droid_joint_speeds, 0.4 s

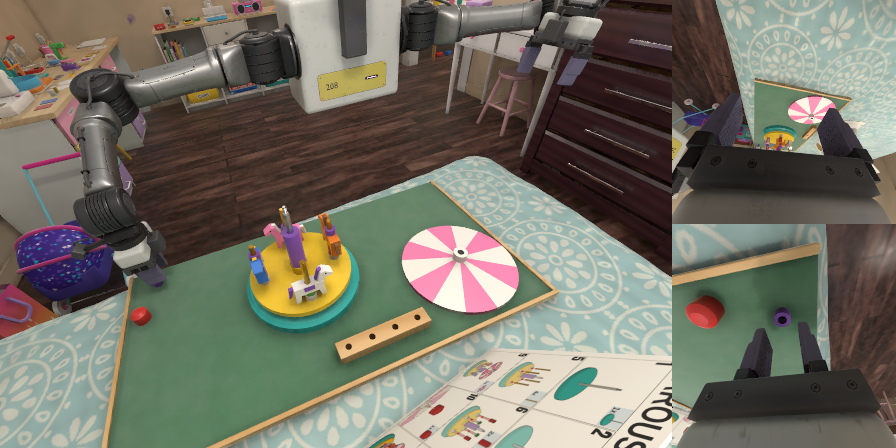R joints 90 90 -108 95 88 -72 -85, 381 -613 54, 0 0 -100, -100 -1 0, 35. L joints 86 69 -64 118 108 -99 -35, 419 321 290, 1 -24 -97, 100 4 0, 94. Torso joints 166. Base. Camera 926 -345 542, -70 20 -68, 36 93 -9

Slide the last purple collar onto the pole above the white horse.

[-0.01, 0.00, 0.00, 0.00, 0.01, 0.01, -0.01, 0.63, 0.00, 0.00, 0.00, 0.00, 0.00, 0.00, 0.00, 0.00, 0.000, 0.000, 0.000, 0.000]
